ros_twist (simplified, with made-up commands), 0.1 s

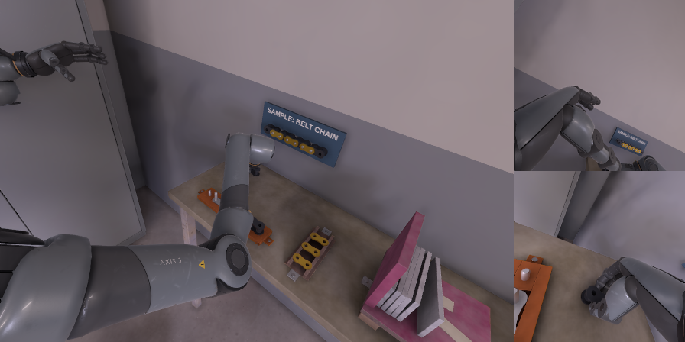R 683 -321 25, 0 0 -100, 84 55 0, 18, tips 17 28 123, 25 62 124, 6 62 124, -13 40 65. L 628 126 365, -3 -98 -19, -92 10 -39, 96, tips 17 13 122, 29 -106 123, 6 -107 125, -18 -107 121. Base. Camera 33 -461 568, 80 10 -60, 20 -97 10

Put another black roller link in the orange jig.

right_twist: {linear: {x: 0.001, y: 0.000, z: -0.003}, angular: {x: 0.00, y: 0.00, z: 0.00}}
right_gripper: {position: 0.001}
right_thumb: {thumb_x: 0.000, thumb_y: 0.000, thumb_z: 0.000}
right_index: {index_x: 0.000, index_y: -0.014, index_z: -0.001}
right_middle: {middle_x: 0.000, middle_y: -0.012, middle_z: -0.001}
right_ring: {ring_x: 0.000, ring_y: 0.000, ring_z: -0.014}
left_twist: {linear: {x: 0.000, y: 0.000, z: 0.000}, angular: {x: 0.00, y: 0.00, z: 0.00}}
left_gripper: {position: 0.096}
left_thumb: {thumb_x: 0.000, thumb_y: 0.000, thumb_z: 0.000}
left_index: {index_x: 0.000, index_y: 0.000, index_z: 0.000}
left_middle: {middle_x: 0.000, middle_y: 0.000, middle_z: 0.000}
left_ring: {ring_x: 0.000, ring_y: 0.000, ring_z: 0.000}
cmd_vel: {linear: {x: 0.000, y: 0.000}, angular: {z: 0.00}}
